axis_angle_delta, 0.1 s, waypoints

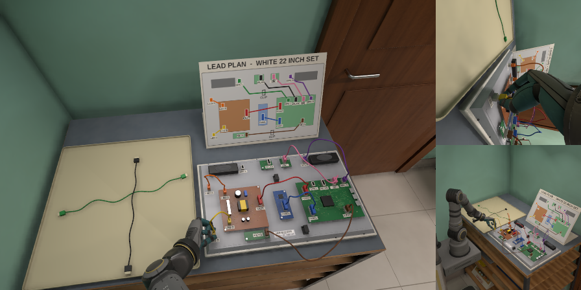R 375 21 895, 8 -64 -77, 99 -3 13, 1, tips 12 30 103, 13 49 105, 6 37 53. Base. Camera 159 35 1601, 58 -7 -81, -13 -99 0

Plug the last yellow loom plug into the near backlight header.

position: -0.1 -0.1 -0.3; rotation: 0.72 -0.62 -0.32 1.6; gripper: 0.1; thumb: 0.8 2.8 -1.4; index: 0.7 -3.0 -1.7
base: 0.0 0.0 0.0
